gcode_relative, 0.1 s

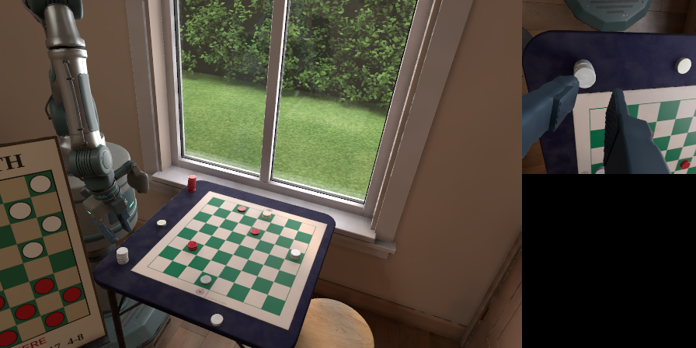R 307 -188 821, 8 23 -97, 34 91 24, 33. Base. Camera 856 -853 1484, -21 84 -50, 96 28 7

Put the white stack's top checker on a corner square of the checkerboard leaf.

G91 G1 X0.2 Y0.7 Z-4.7
